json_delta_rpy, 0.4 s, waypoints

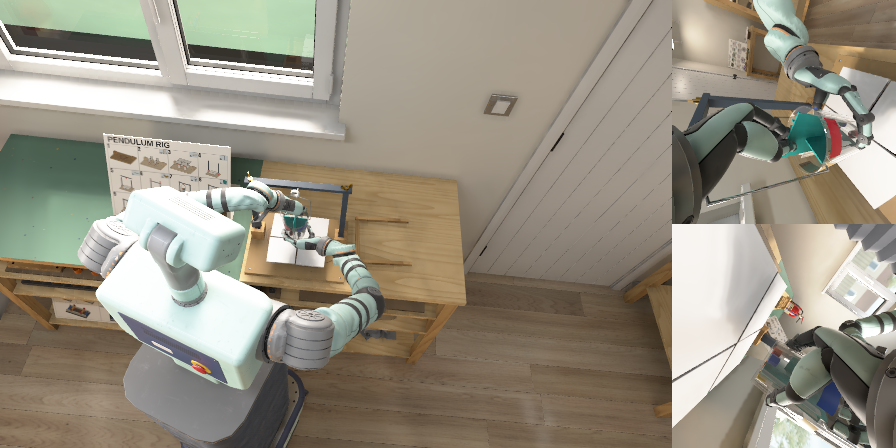R 487 6 125, 68 68 -27, -71 71 1, 64, tips 3 6 104, 18 81 106, 4 84 105. L 496 20 216, 46 15 -87, -30 95 0, 0, tips 15 -38 103, 20 -46 106, 6 -46 106. Base. Camera -264 -364 1486, 51 16 -84, 41 -91 7

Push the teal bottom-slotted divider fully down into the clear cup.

{"right": {"position": {"x": -0.7, "y": -4.6, "z": -7.6}, "rotation": {"roll": -0.7, "pitch": -0.2, "yaw": -0.6}, "grip": 0.62, "thumb": {"thumb_x": 10.4, "thumb_y": 38.2, "thumb_z": -7.2}, "index": {"index_x": -0.1, "index_y": -20.0, "index_z": 2.0}, "middle": {"middle_x": 0.9, "middle_y": -25.0, "middle_z": -3.0}}, "left": {"position": {"x": -2.5, "y": 6.3, "z": 5.7}, "rotation": {"roll": 0.1, "pitch": -0.1, "yaw": 0.3}, "thumb": {"thumb_x": 3.8, "thumb_y": -32.0, "thumb_z": -22.3}, "index": {"index_x": -4.9, "index_y": 21.1, "index_z": -11.0}, "middle": {"middle_x": -2.0, "middle_y": 20.2, "middle_z": -12.7}}}
